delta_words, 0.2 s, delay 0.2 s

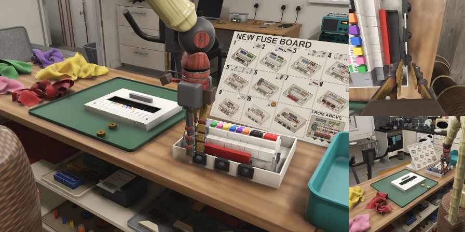R 47 426 744, -1 100 0, -47 0 -88, 21. Base. Camera 480, 0 42 91, 100 0 0

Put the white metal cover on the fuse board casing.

R left 24 up 78 away 52 cw 1 open 9 B500500500
